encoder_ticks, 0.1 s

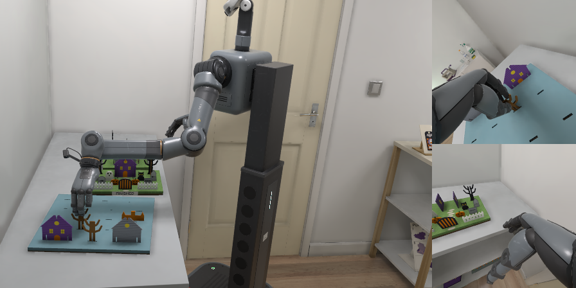R joints 26 71 -59 114 -135 27 -108, 430 -109 77, -10 52 -85, 99 2 -10, 96, tips 17 -13 122, 29 106 123, 6 107 125, -18 107 121. L joints -19 35 37 82 0 -85 87, 169 771 85, -2 3 -100, 57 -82 -4, 10, tips 17 -34 124, 25 -60 125, 6 -61 125, -13 -40 66. Torso joints 809. Base. Camera -811 1639 764, 47 -82 -32, -85 -52 9
2343,2861,1376,3347,511,2353,823,96,17,-13,122,29,106,123,6,107,125,-18,107,121,1837,2441,2464,2976,2044,1078,3033,10,17,-34,124,25,-60,125,6,-61,125,-13,-40,66,809,0,0,2048

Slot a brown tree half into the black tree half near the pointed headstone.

2343,2861,1376,3347,511,2353,822,96,17,-13,122,29,106,124,6,107,125,-18,107,121,1840,2438,2459,2964,2040,1090,3038,0,17,-39,124,24,-55,125,6,-56,125,-13,-41,66,809,0,0,2048
